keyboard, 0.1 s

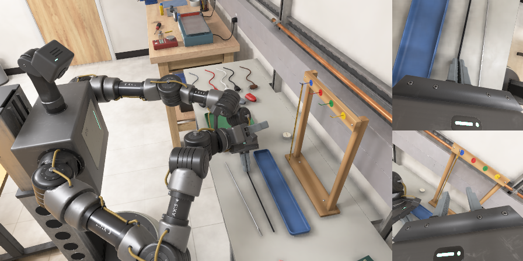R 144 533 647, 87 10 48, 42 -66 -63, 40. L 132 836 757, 10 84 -54, -98 -1 -20, 4. Camera 1656, -5 64 77, 100 8 0

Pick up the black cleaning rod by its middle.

R> a7 w5 k2 q1 l2 L> a1 r18 k1 x4
